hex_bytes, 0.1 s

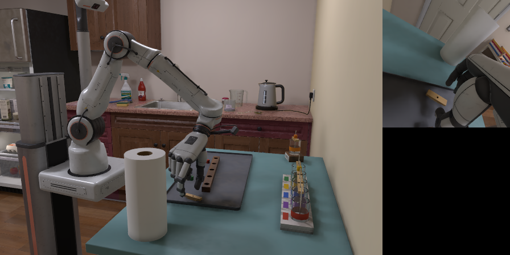R -4 445 1016, -6 100 -7, -58 -9 -81, 41, tips 20 24 170, 21 111 174, 9 62 106, -14 57 94, -30 56 85. Base. Camera 486, 0 22 98, 100 0 0

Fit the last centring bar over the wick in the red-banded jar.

800800800800800800A887EE7FD7FC7F683880E800800800800800800800800800800800800
